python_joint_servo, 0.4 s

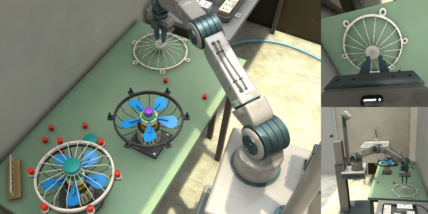R joints 38 60 -8 48 7 72 -120, 582 -454 90, 0 0 -100, -97 24 0, 24. Torso joints 481. Base. Camera 97 746 1199, 24 -59 -77, -93 -37 0
arm.servo_j([0.661, 1.052, -0.138, 0.843, 0.127, 1.255, -2.094])
arm.gripper.move(0.024)
torso.move(0.481)
base.move(0.000, 0.000, 0.000)

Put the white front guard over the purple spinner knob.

arm.servo_j([0.674, 1.104, -0.135, 0.781, 0.128, 1.260, -2.094])
